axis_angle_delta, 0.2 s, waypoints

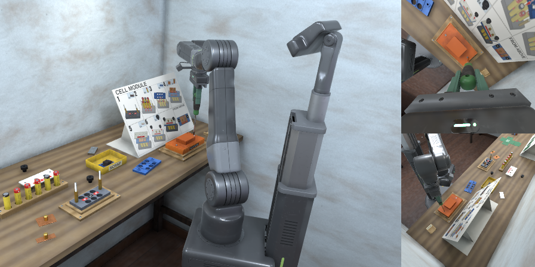R 262 -493 1035, 0 0 -100, 45 -89 0, 31. Base. Camera 15 1059 1587, 12 -90 -41, -98 -17 8

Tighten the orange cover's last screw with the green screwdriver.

position: 0.0 -0.2 -0.7; rotation: -0.13 -0.02 -0.99 3.7; gripper: 2.2
base: 0.0 0.0 0.0
